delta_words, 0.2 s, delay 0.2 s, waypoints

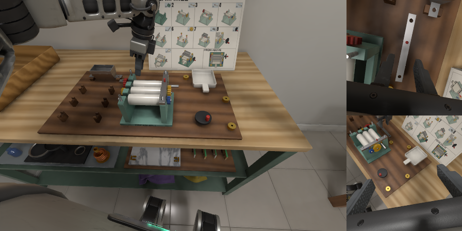R 260 20 249, -52 66 54, 52 -26 81, 110. L -130 278 464, -26 96 1, 5 1 100, 34. Base. Head 14 50. Camera 1166, 0 77 64, 100 0 0

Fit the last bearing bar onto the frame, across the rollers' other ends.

R right 0 L down 10 away 1 tipaway 0 B500500500
